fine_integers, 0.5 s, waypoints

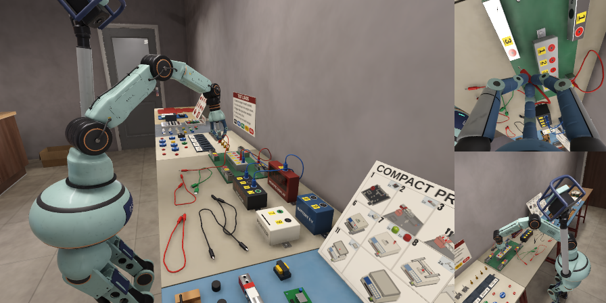R 535 310 147, 14 -14 -98, 71 -68 20, 6, tips 0 -12 147, 9 5 145, -9 5 145. Base. Camera 236 -915 499, 25 91 -33, 96 -27 -1
53458,31022,14678,27155,11590,1062,583,0,-1230,14671,896,483,14509,-923,451,14508,0,0,0

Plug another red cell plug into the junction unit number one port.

57603,32132,14169,23898,10296,2655,0,0,-1209,14662,457,410,14306,-473,406,14310,6,18,0
